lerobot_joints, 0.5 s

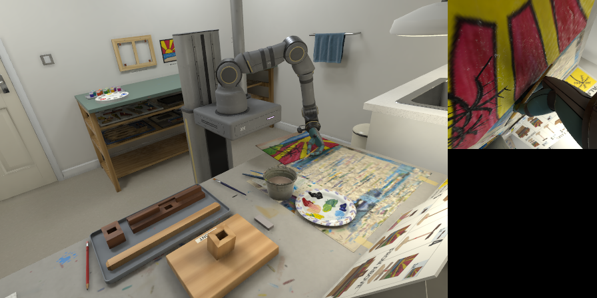R joints -51 69 15 98 102 -72 -113, 322 198 14, 16 -92 -36, 83 32 -46, 0, tips 13 35 105, 17 44 105, 3 46 106. Torso joints 585. Base. Camera 895 -626 551, -74 50 -45, 59 80 -10
{"j1.pos": -51.2, "j2.pos": 69.3, "j3.pos": 15.1, "j4.pos": 97.6, "j5.pos": 101.6, "j6.pos": -71.6, "j7.pos": -113.2, "grip.pos": 0, "thumb_x.pos": 13.0, "thumb_y.pos": 34.9, "thumb_z.pos": 105.0, "index_x.pos": 17.1, "index_y.pos": 44.1, "index_z.pos": 104.6, "middle_x.pos": 3.3, "middle_y.pos": 46.1, "middle_z.pos": 105.8, "t1.pos": 584.7, "forward.pos": 0.0, "left.pos": 0.0, "turn_left.pos": 0.0}

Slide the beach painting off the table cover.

{"j1.pos": -52.1, "j2.pos": 69.3, "j3.pos": 16.4, "j4.pos": 98.5, "j5.pos": 103.1, "j6.pos": -72.7, "j7.pos": -111.9, "grip.pos": 0, "thumb_x.pos": 11.4, "thumb_y.pos": 41.5, "thumb_z.pos": 102.7, "index_x.pos": 17.0, "index_y.pos": 42.2, "index_z.pos": 103.8, "middle_x.pos": 4.0, "middle_y.pos": 41.5, "middle_z.pos": 103.2, "t1.pos": 584.7, "forward.pos": 0.1, "left.pos": -0.2, "turn_left.pos": 0.0}
